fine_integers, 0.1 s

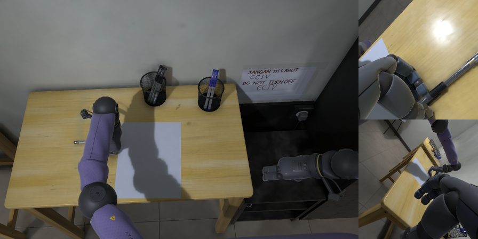R 475 -51 116, 24 13 -96, 7 99 15, 60, tips 17 2 105, 26 78 107, 7 78 107. L 655 464 3, 37 -1 -93, 93 -1 37, 10, tips 14 -11 106, 26 -36 98, 7 -36 98. Camera 168 247 1012, 50 -2 -87, -5 -100 -1
47507,-5141,11644,1291,28980,2075,5958,1677,233,10546,2632,7751,10683,718,7751,10683,65498,46449,325,20179,20009,3791,994,1414,-1066,10598,2632,-3620,9753,718,-3619,9753

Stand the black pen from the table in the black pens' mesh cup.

47512,-5122,11645,1291,28979,2081,5961,1695,299,10547,2632,7773,10683,718,7773,10683,65435,46463,168,20192,20025,3767,0,1510,-2134,10546,2632,-4067,10099,718,-3727,9905
